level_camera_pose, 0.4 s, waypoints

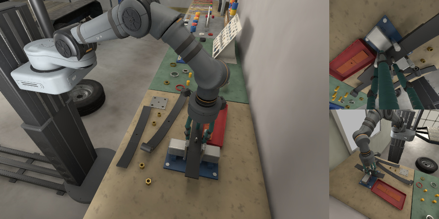R 135 537 440, 2 99 12, -22 13 -97, 60. Base. Camera 669, 1 68 73, 100 -2 0
R534634360502599512478513403060 B500500500

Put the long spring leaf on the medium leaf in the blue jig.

R532617361502599513478513403063
